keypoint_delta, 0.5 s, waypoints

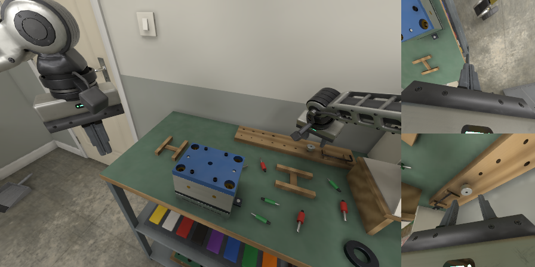R 409 368 459, 41 85 32, -61 0 79, 46. L -198 223 253, 0 100 1, -82 1 -57, 0. Base. Head 11 36. Camera 445, 0 59 80, 100 0 0

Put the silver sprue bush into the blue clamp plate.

R501526501499501499499501499 L500500500496500497504500503 B500500500 E500500
